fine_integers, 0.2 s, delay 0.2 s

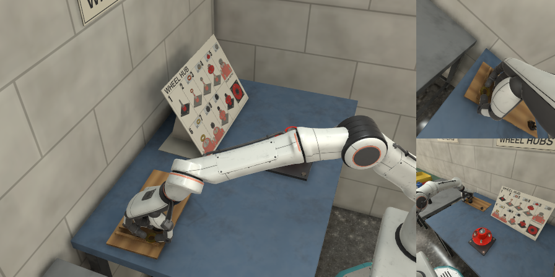R 773 360 15, -5 -1 -100, 99 11 -5, 13, tips 24 41 155, 25 89 157, 9 61 97, -14 58 87, -30 57 79. Base. Camera 263 965 1015, 36 -68 -64, -90 -44 -3
77274,36029,1533,-20692,-23179,605,1315,2393,4074,15485,2469,8893,15674,908,6144,9706,-1370,5752,8682,-2988,5675,7855,0,0,0

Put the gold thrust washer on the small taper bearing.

77274,35974,2972,-20693,-23179,611,929,2413,4353,15353,2474,8691,15580,908,6243,9659,-1428,5870,8524,-2957,5708,7804,-2,-8,-2
